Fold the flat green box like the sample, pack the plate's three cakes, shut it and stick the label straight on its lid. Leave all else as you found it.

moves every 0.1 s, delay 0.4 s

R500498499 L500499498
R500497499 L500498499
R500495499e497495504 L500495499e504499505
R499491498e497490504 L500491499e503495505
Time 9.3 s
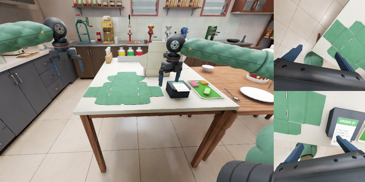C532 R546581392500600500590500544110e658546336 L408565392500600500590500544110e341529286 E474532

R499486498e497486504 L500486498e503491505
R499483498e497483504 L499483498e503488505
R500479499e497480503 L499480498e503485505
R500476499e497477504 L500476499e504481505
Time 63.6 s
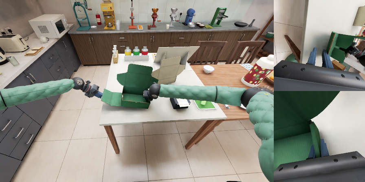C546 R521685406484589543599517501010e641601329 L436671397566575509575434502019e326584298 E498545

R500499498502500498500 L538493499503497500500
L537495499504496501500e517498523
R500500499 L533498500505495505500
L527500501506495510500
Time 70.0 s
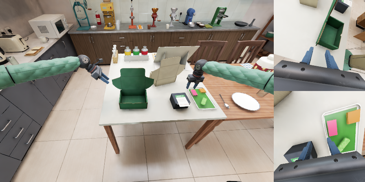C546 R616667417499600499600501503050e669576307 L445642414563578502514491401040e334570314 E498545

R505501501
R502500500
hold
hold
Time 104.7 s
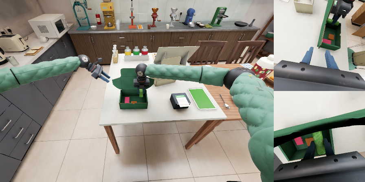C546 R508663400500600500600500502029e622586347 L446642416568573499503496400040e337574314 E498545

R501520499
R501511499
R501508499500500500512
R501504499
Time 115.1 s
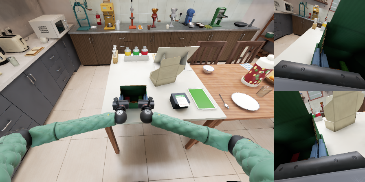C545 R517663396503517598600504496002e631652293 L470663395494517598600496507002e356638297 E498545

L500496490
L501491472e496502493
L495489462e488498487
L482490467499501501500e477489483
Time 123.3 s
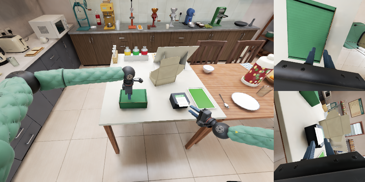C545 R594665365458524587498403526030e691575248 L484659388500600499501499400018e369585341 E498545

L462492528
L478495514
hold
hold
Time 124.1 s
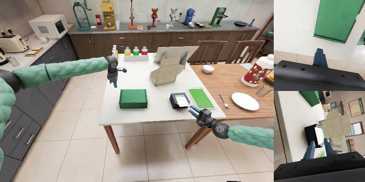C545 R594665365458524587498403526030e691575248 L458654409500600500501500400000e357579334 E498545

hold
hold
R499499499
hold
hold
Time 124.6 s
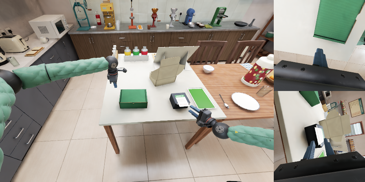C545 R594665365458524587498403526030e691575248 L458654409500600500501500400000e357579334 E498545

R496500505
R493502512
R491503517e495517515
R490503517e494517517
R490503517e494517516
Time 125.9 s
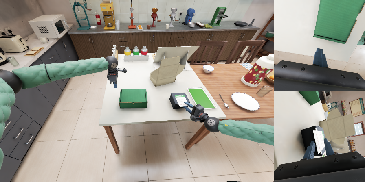C546 R589668376458524587498403526030e688584256 L458654409500600500501500400000e357579334 E498545

hold
hold
hold
hold
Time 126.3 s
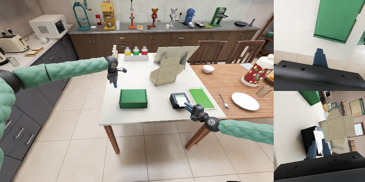C545 R589668376457525587498404526008e688584256 L458654409500600500502500400000e357579334 E498545

R499489499
R500478499
R500469497
R500465494
R495460492
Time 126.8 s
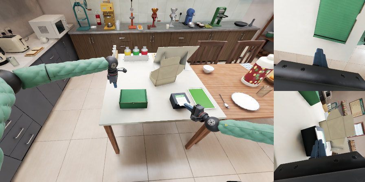C545 R589668376457525587498404526000e688584256 L458654409500600500501500400000e357579334 E498545

R486460494501501500500
R463470501
R442487508500502500500
R429498513e478549552
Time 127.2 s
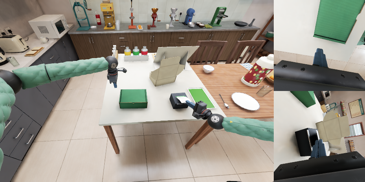C546 R589657375457525587498404526000e690577253 L458654409500600500501500400000e357579334 E498545

R428500513500502500500e473549557 L499499500
R429500513e467548558
R428500511500502500500e462549558
R428499511e456547558
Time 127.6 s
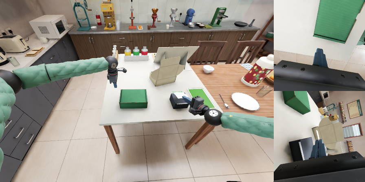C545 R575646376459524588498403526000e689580258 L458654410500600500502500400000e357579335 E498545

R429499511500502500500e452544557
R429500512e447540556
R429500512500502500500e443539553
R435503512e444535545
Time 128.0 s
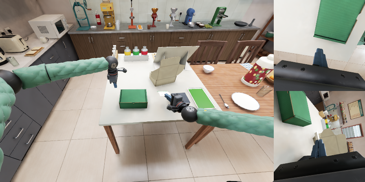C546 R546647381461524589499403526000e677600280 L458655409500600500502500400000e357579334 E498545

R442506509e447530537
R454508507e456523528
R465508505e465518520
R478505503e476511513
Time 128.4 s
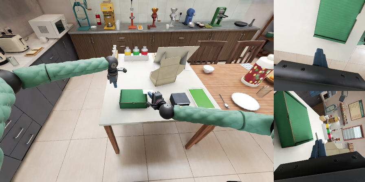C546 R518647387463524590500403526000e657616302 L458654409500600500502500400000e357579334 E498545

R486503501e484506509
R493501500
R497500500
hold
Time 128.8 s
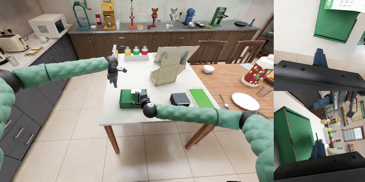C546 R498651391464524590500403526000e640627313 L458654408500600500501500400000e358579334 E498545

hold
hold
hold
hold
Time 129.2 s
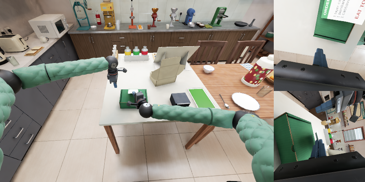C546 R493652392464524590500403526000e636628315 L458654409500600500501500400000e358579334 E498545

R502499499
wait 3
R500506499 L519501499
R500514499 L538503500e532507521
R501518496 L549505500e538507524
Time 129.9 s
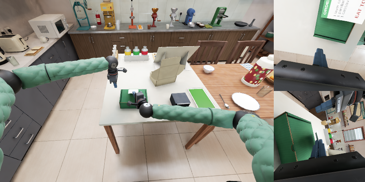C546 R494652392464524590500404526000e636628315 L458654409500600500501500400000e358579334 E498545

R502517494501499500500 L549504501e539507523
R501515492 L547506500
R500512493 L545509500
R499507495 L538519500
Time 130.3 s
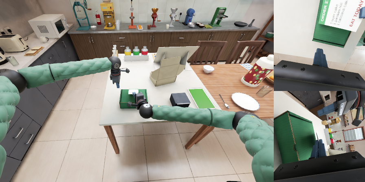C546 R494655392464524590500404526000e636630314 L466655409500600500501500400000e363580337 E498545

L530528500
R499499499 L515526500
R499499499500500500513 L505517499
L500506499e507504502
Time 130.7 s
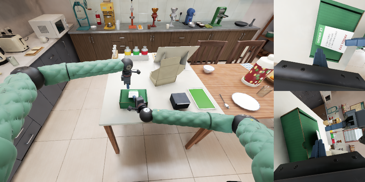C546 R494662389463524590500403525000e635633311 L484659409500600500502500400000e377583345 E498545

hold
hold
R500499498
R500497487
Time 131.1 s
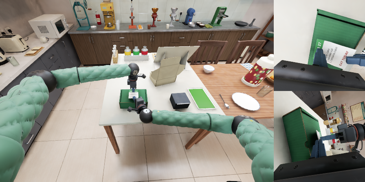C546 R494663389463524590500403526000e635634311 L493668409500600500502500400000e385589347 E498545

R504495475500500499537e505500495
R518491475e518492490
R534487485500500500500e531482485
R549488492e541474479 L498503500500499500500
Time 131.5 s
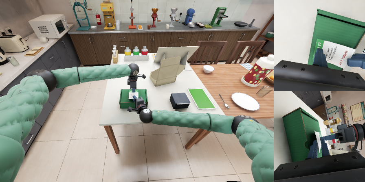C546 R494663389463524590500403526013e635634311 L493669410500600500502500400000e385588348 E498545

R553485497e543469478
R553484499e542467476
R552483500e541465474 L498501498
R552483500e538464473 L498496492
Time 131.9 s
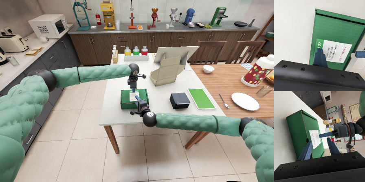C546 R501660381463524590500403525050e643631306 L493669410500600500502500400000e386589348 E498545

R549484500e534465473 L498491483
R531488499 L499491474
R511493498 L499496471
L498506479
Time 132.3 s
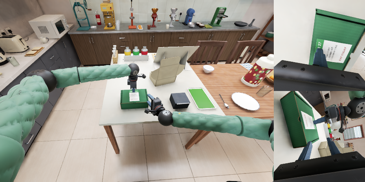C545 R522654380463524590500403526050e661617295 L493669410500600500502500400000e385589348 E498545

L498511493
L500508499
L500502498
R500499499 L500496493
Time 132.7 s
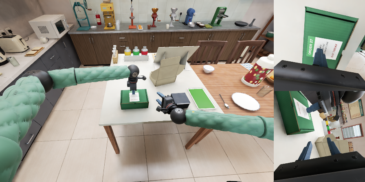C546 R536650380463524590500403526050e670607287 L492667401500600500502500400000e380588346 E498545

L500491487
L500492478
L500497473e496501498
L499506479
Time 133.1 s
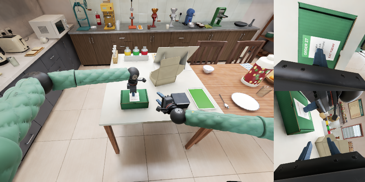C545 R536650380463524590500403526050e671607287 L493669400500600500502500400000e381590346 E498545

L499510492
L500508498
L499500500500500500540
L496484500500500500540
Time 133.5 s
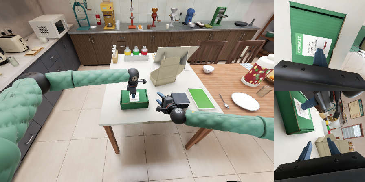C546 R536650380463524590500403526050e670607287 L493667391500600500502500400000e377589344 E498545

L489468499500500500540
L474467499500500499540
L459478497500500500525e470486486
L450487497500500500500e465488481
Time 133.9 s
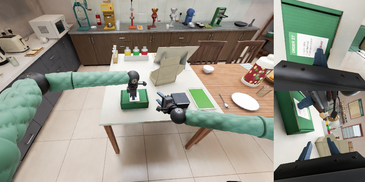C545 R536649381463524590500403526050e671607287 L493669390500600500502500400000e377590344 E498545

L451489497
L451491498
L451490498
L451490498
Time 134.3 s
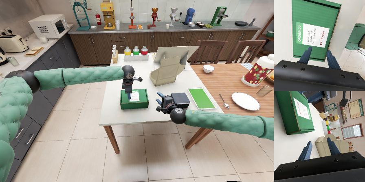C546 R536649380463524590500403526050e670607287 L483659389500600500502500400050e367584340 E498545

L454490498e473490478
L470494498
hold
L500500499
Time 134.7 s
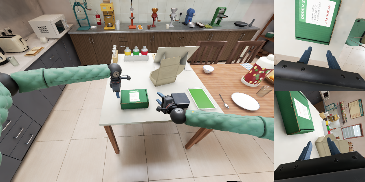C546 R537650380463524590499403526050e671607287 L463655389500600500502500400050e353580330 E498545

hold
hold
hold
L499498498
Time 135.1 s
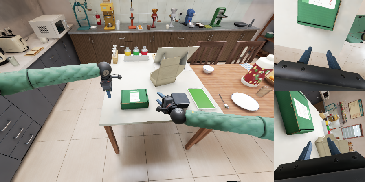C545 R537650380463524590499403526050e671607287 L451653389500600500502500400050e345577323 E498545

R498498499
hold
R499499499
hold
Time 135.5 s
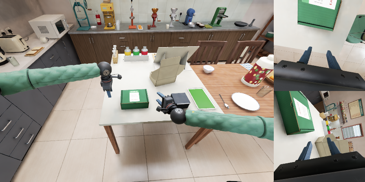C546 R537650380463524590500403526050e671607287 L451653389500600500502500400050e344577323 E498545

hold
hold
hold
hold
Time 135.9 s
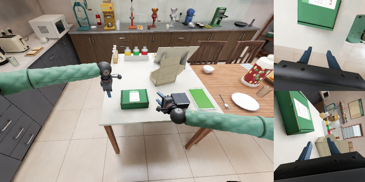C546 R536650380463524590499403526050e671607287 L451653389500600500502500400050e344577323 E498545

hold
hold
hold
hold
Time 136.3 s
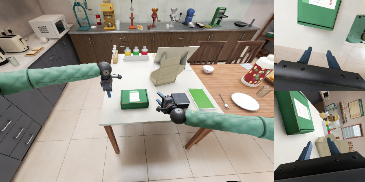C546 R536650380463524590500403526050e671607287 L451653389500600500502500400050e344577323 E498545

hold
hold
hold
hold
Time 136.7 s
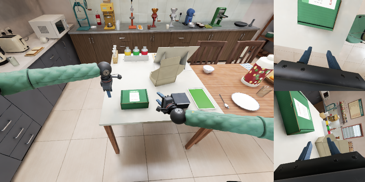C546 R536650380463524590499403526050e671607287 L451653389500600500502500400050e344577323 E498545

done
